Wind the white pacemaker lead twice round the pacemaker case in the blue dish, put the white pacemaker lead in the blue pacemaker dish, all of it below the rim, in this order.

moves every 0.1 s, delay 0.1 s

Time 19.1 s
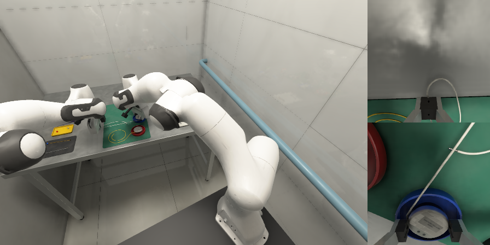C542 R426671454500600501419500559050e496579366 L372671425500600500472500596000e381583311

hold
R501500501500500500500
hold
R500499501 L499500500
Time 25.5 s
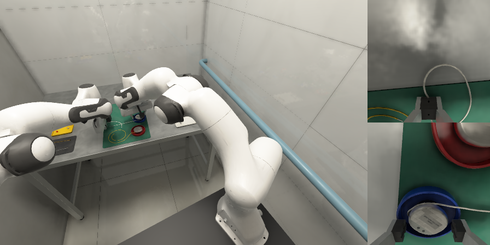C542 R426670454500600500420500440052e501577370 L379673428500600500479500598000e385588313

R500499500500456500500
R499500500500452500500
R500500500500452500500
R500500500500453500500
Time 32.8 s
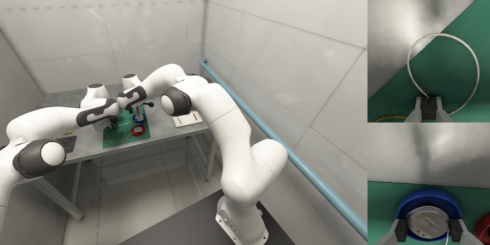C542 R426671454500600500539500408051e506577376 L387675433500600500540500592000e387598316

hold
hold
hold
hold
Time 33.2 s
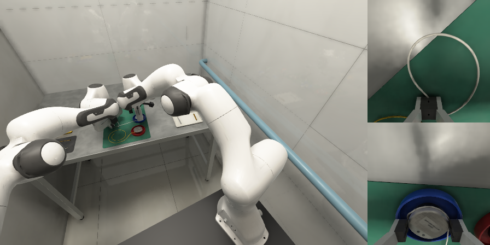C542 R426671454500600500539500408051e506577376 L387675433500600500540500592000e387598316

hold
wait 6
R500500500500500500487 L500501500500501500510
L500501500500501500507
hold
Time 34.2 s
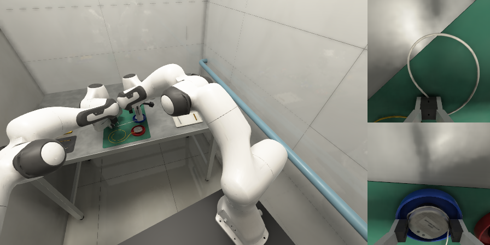C542 R426671454500600500539500408051e506577376 L387675433500600500541500591000e387598316

hold
hold
hold
hold
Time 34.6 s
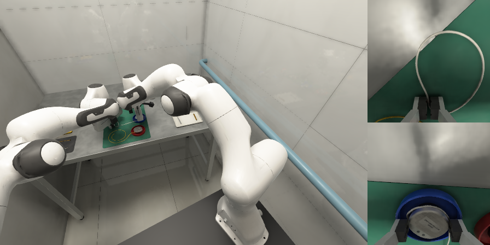C542 R426671454500600500539500408050e506577376 L387675433500600500541500591004e387598316

hold
hold
hold
hold
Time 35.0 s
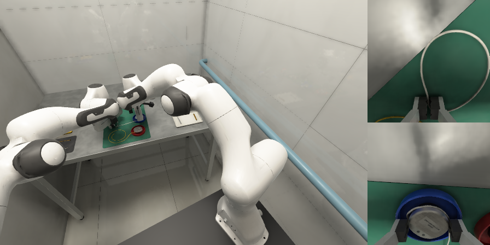C542 R426671454500600500539500408050e506577376 L387675433500600500541500591004e387598315

hold
hold
R500500500500492500500 L497501498
R500500500500483500500 L493501496
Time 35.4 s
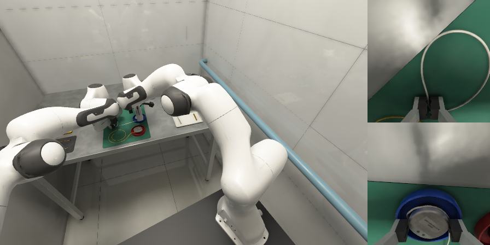C542 R426671454500600500539500408050e506577376 L387675433500600500541500591004e387598315

R500500500500474500500 L489501494
R500500501500467500500 L487501493
R501500501500463500500 L486501494
R500500500500461500500 L488501495
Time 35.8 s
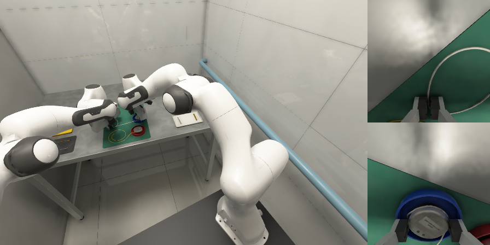C542 R426671454500600500571500430050e508577377 L384675431500600500541500591004e384594314

R500500500500461500500 L493501497
R500500500499462500500
R500500500499462500500 L499501500
R500500500500462500500 L499501500
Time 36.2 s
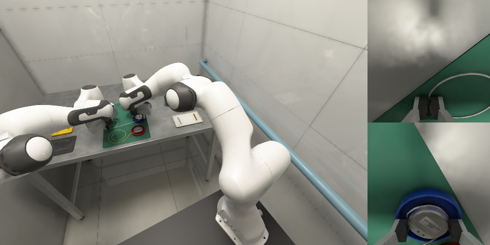C542 R426671454500600500599500484050e511578380 L381675429500600500541500591004e382591314

R500500499500461500500
R500500500500461500500
R500500500500463500500
R500500500500465499500
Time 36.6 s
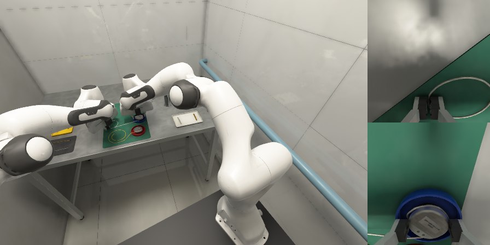C542 R426671453500600500586500551050e514579383 L381675429500600500541500591004e382591314

R501500501500472499500
R500500500500480500500
R500500500500490500500 L499501500
R500500500
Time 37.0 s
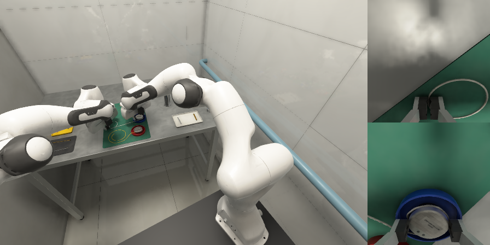C542 R426671454500600500560500580050e515580384 L381675429500600500541500591004e382591314

hold
hold
R500500500500500500510
R500500500500500500507
hold
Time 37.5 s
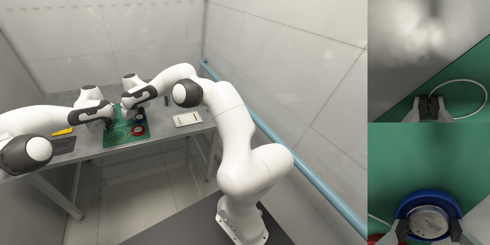C542 R426671454500600500560500580054e515580384 L381675429500600500541500591004e382591314

hold
R500499500
R500497500
R500497500500505500500
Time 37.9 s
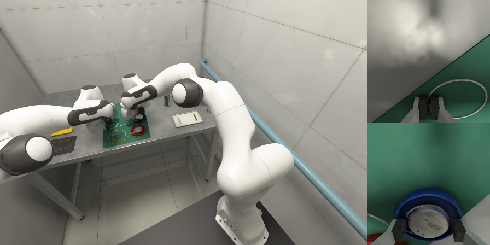C542 R426671454500600500560500580057e515579384 L381675429500600500541500591004e382591314

R500497500500513500500
R500498500500524500493
R500499500500535500500
R500500500500542500500
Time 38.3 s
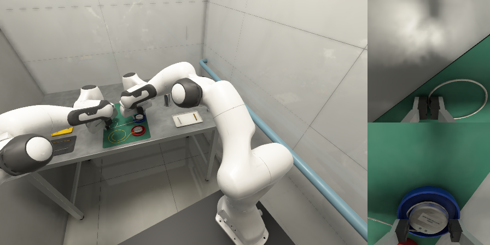C542 R426670454500600500585500553050e514578382 L381675429500600500541500591004e382591314

R500500500500545500500
R499500500500546500500
R500500500500546499500
R500500500500546499500
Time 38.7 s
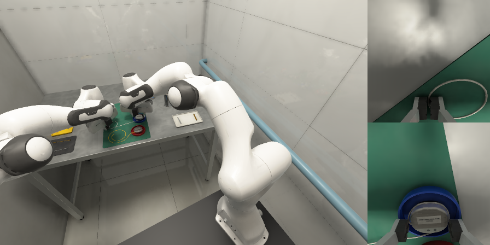C542 R426670454500600500599500484050e511577380 L381675429500600500541500591004e382591314

R500500500500546500500e491497491
R500500500501545500500
R499499500501544500500
R500500500500537500500
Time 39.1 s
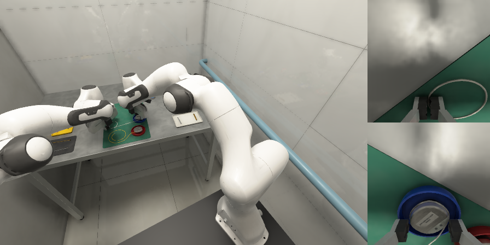C542 R426669454500600500570500428050e508576377 L381675429500600500541500591004e382591314

R500501500500527499500
R500501500500516499500
R500503500500506500500
R500504500
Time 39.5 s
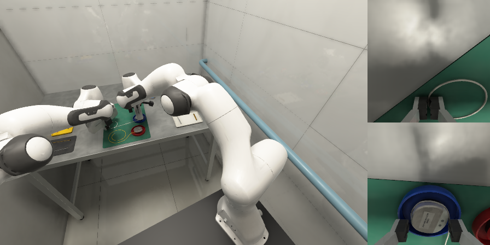C542 R426670454500600500538500408050e506577375 L381675429500600500541500591004e382591314

R499503500
R500502500
hold
R500501500500500500488
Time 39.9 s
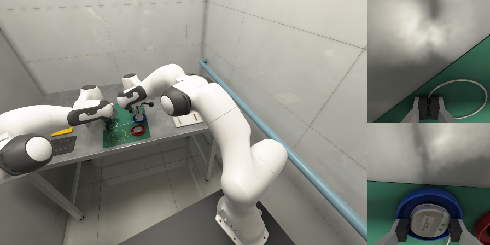C542 R426671454500600500539500408050e506577376 L381675429500600500541500591004e382591314

hold
hold
hold
hold
hold
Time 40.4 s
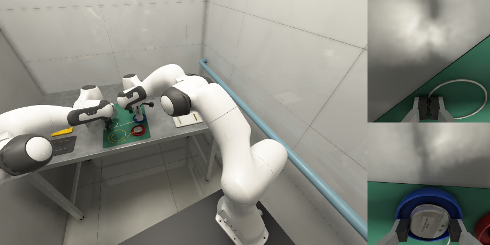C542 R426671453500600500539500408047e506577376 L381675429500600500541500591004e382591314

hold
hold
R500500500500491500500
R500500500500481500500
R500500501500472500500
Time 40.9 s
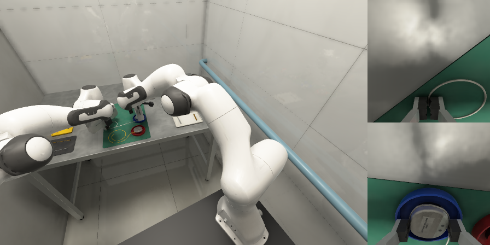C542 R426671453500600500552500415048e507577376 L381675429500600500541500591004e382591314

R500500501500464500500
R500500500500460500500
R500500500500460500500
R500500500500460500500
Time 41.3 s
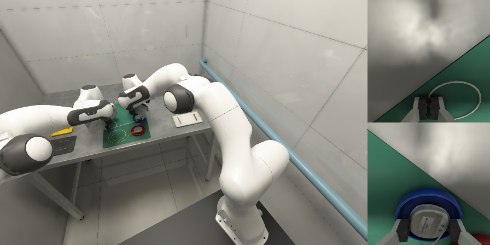C542 R426671453500600500591500459048e509578379 L381675429500600500541500591004e382591314

R501500500500459500500
R500500500500459500500
R500500500499459500500
R500500500499460500500
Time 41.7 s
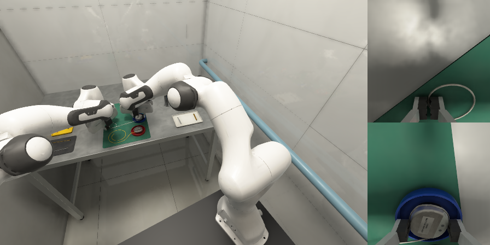C542 R426671454500600501599500515048e511578380 L381675429500600500541500591004e382591314

R500500500500460500500
R500500500500460500500
R501500501500462500500
R500500500500469500500
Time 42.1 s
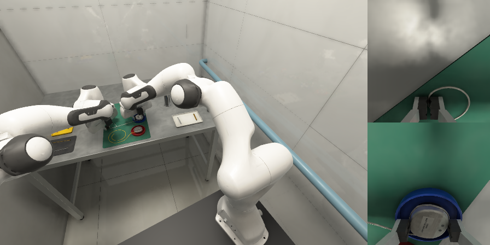C542 R426671453500600500570500571048e514579383 L381675429500600500541500591004e382591314

R500500500500479500500
R500500500500489500500
hold
hold
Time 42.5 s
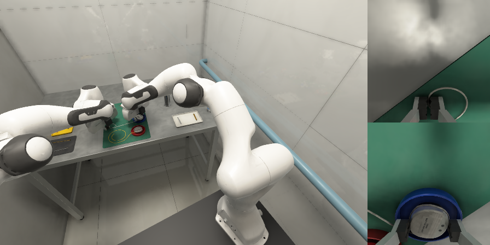C542 R426671454500600500548500588048e515580384 L381675429500600500541500591004e382591314

hold
R500500500500500500510
hold
hold
hold
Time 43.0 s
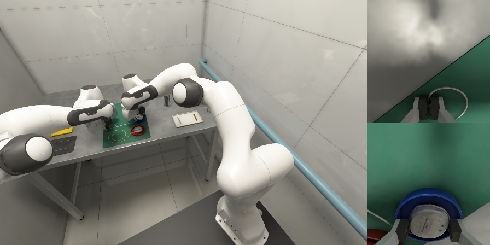C542 R426671454500600500548500588058e515580384 L381675429500600500541500591004e382591314

hold
R500498500
R500496500500502500500
R500496500500510500500
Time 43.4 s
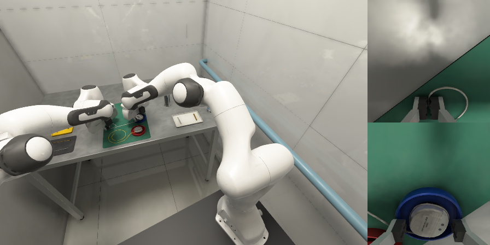C542 R426671454500600500548500588058e515580384 L381675429500600500541500591004e382591314

R500498500500520500496
R500499500500532500500
R499500500500542500500
R499500500500547500500
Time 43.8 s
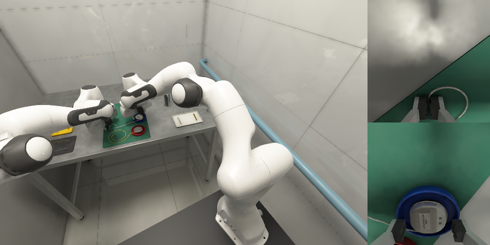C542 R426670454500600500584500554054e514578382 L381675429500600500541500591004e382591314

R500500500500548500500
R500499500500548500500
R500500500500548500500
R500500500500548500500
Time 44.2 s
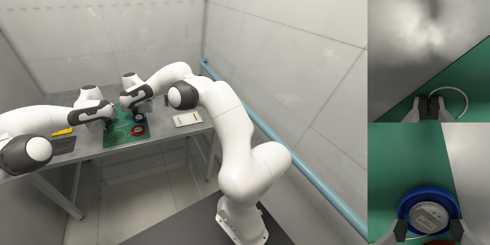C542 R426670454500600500600500490054e512577380 L381675429500600500541500591004e382591314

R500500500500548500500
R499500500500548499500
R500500500500545499500
R500500500501535500500
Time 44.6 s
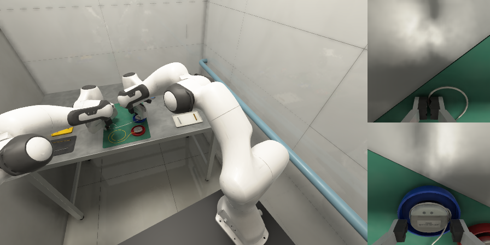C542 R426670454500600500565500424054e509577378 L381675429500600500541500591004e382591314

R500500500501524500500
R500502500500512500500
R500504500
R500504500
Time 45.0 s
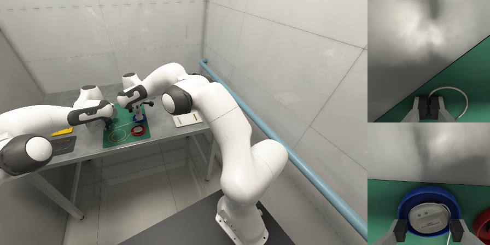C542 R426670454500600500538500408054e507576376 L381675429500600500541500591004e382591314

R500503500
hold
R500501500500500500485
hold
hold
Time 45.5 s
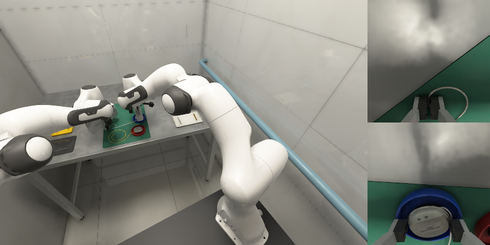C542 R426671454500600500539500408054e507577376 L381675429500600500541500591004e382591314

hold
hold
hold
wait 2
R500500500500492500500
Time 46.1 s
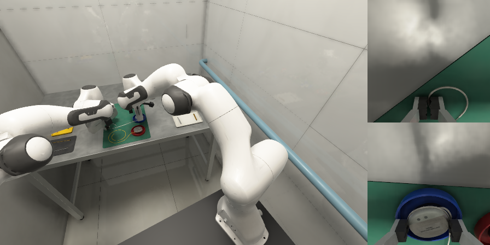C542 R426671454500600500539500408050e507577376 L381675429500600500541500591004e382591314

R500500500500482500500
R500500500500472500500e501501501
R500500501500465500500
R500500500500461500500
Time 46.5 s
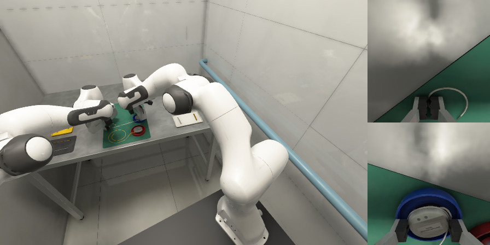C542 R426671454500600500573500431050e508577377 L381675429500600500541500591004e382591314

R501500500500460500500
R500500500500460500500
R500500500500460500500
R500500500500460500500
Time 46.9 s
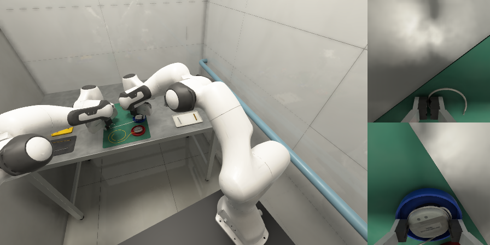C542 R426671453500600500599500488050e511578380 L381675429500600500541500591004e382591313

R500500500500460500500
R500500500499460500500
R500500500499461500500
R500500500500461500500
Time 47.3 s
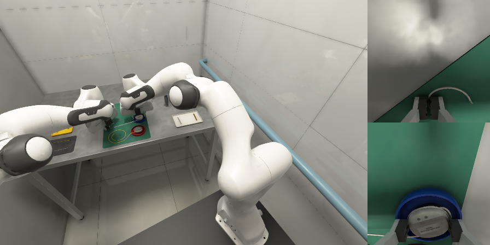C542 R426671453500600500590500543050e513579382 L381675429500600500541500591004e382591314

R500500500500463500500
R501500501500470500500
R500500501500479500500
R500500500500490500500
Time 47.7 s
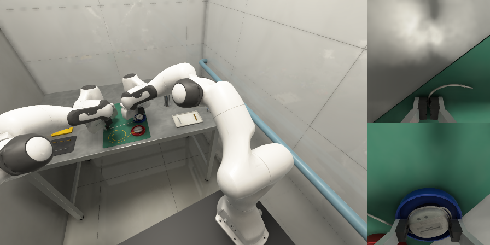C542 R426671454500600500555500584050e515580384 L381675429500600500541500591004e382591314

hold
hold
hold
hold
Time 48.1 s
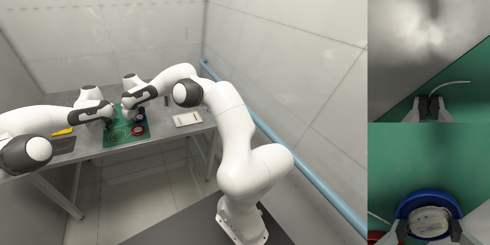C542 R426671454500600500553500585050e515580384 L381675429500600500541500591004e382591314

hold
hold
hold
R500500500500500500510
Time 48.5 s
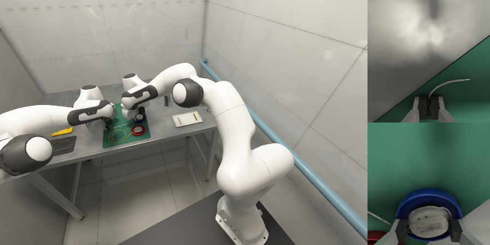C542 R426671454500600500553500585050e515580384 L381675429500600500541500591004e382591314

R500500500500500500507
hold
hold
hold
R500499500
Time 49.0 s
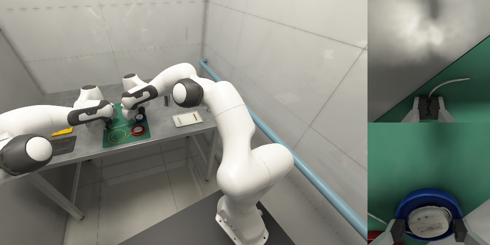C542 R426671454500600500553500585057e515580384 L381675429500600500541500591004e382591314

R500497500
R500496500500506500500
R500497500500516500495
R500499500500528500500
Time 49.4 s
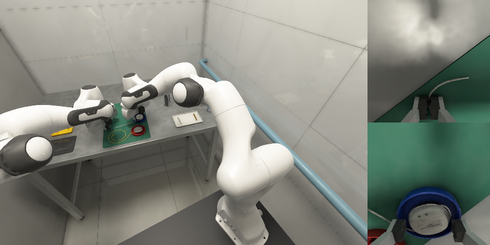C542 R426670454500600500556500583057e515579384 L381675429500600500541500591004e382591314

R500500500500539500500
R500500500500545500500
R500500500500547500500
R499500500500548500500
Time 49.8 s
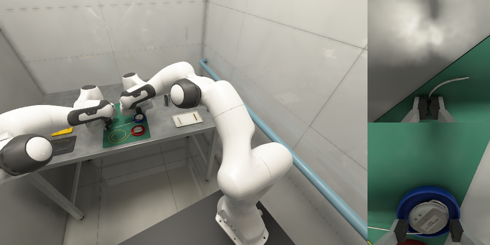C542 R426670454500600500595500531052e512577381 L381675429500600500541500591004e382591314

R500500500500548499500
R500500500500547499500
R500500500500547500500
R500500500500546500500
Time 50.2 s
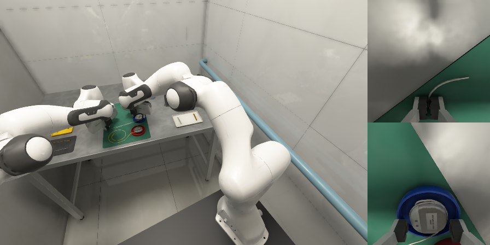C542 R426670453500600500590500457052e509577378 L381675429500600500541500591004e382591314

R500499501501545500500
R499500500501538500500
R500500500500527500500
R500502500500514500500
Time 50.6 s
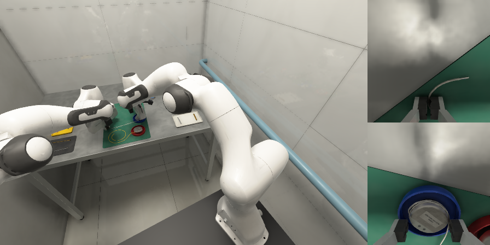C542 R426669454500600500551500414052e508576377 L381675429500600500541500591004e382591314

R500503500500504499500
R499504499
R500503500
R501502501
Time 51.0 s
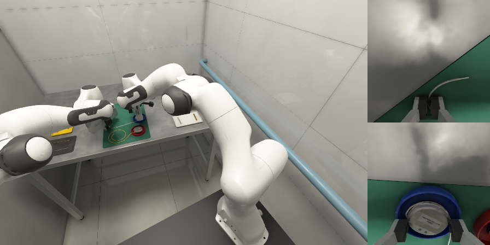C542 R426671453500600500539500408052e507577376 L381675429500600500541500591004e382591314

R500501501500500501490
R500501500500500500490
R500500500500500500490
hold
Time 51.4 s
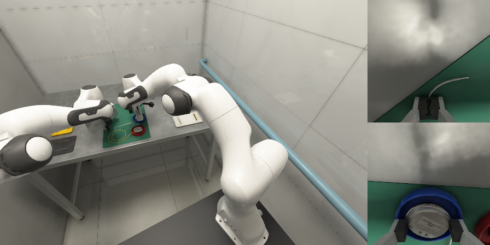C542 R426671454500600500539500408052e507577376 L381675429500600500541500591004e382591314

R500501500500500500490
R500501500500500500490
R500501500500500500490
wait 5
R500500500500491500500
R500500500500481500500
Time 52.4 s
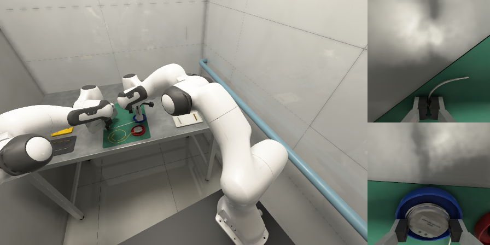C542 R426671453500600500544500410050e507577376 L381675429500600500541500591004e382591314

R500500500500471500500
R500500501500463500500
R500500501500460500500
R500500500500459500500
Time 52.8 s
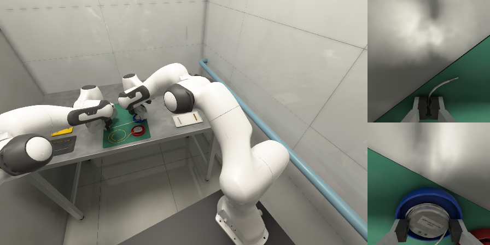C542 R426671454500600500584500446050e509578379 L381675429500600500541500591004e382591313

R500500500500459500500
R500500500499459500500e503501503
R500500500499459500500 L500501500500498500500
R500500499500459500500 L501501501500497500500
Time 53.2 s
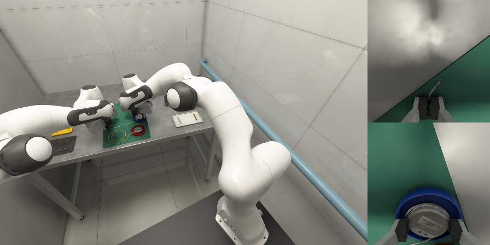C542 R426671454500600500600500501050e511578380 L381675429500600500540500591004e382591313

R501500501500459500500 L504501502500494500500
R500500500500458500500 L506501503500492500500
R500500500500459500500 L507501503500494500500
R500500500500461500500 L506501502
